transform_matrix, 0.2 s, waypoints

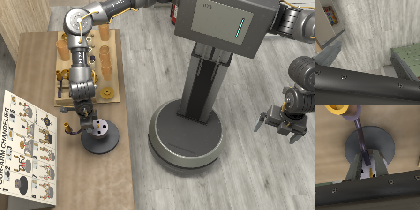R 563 -397 112, 0 1 -100, -87 -49 0, 26. L 506 291 444, 0 0 -100, 0 100 0, 110. Base. Camera 1109 34 1369, -52 -13 -85, -34 94 6
right matrix: 0.493 -0.870 -0.002 0.563 -0.870 -0.493 0.010 -0.397 -0.010 -0.003 -1.000 0.112; gripper: 0.026
left matrix: -1.000 0.000 0.000 0.506 0.000 1.000 0.000 0.291 0.000 0.000 -1.000 0.444; gripper: 0.110
base: 0.000 0.000 0.000

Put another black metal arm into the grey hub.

right matrix: 0.493 -0.870 -0.002 0.561 -0.870 -0.493 0.010 -0.397 -0.010 -0.003 -1.000 0.133
left matrix: -1.000 0.000 -0.001 0.506 0.000 1.000 0.000 0.291 0.001 0.000 -1.000 0.444
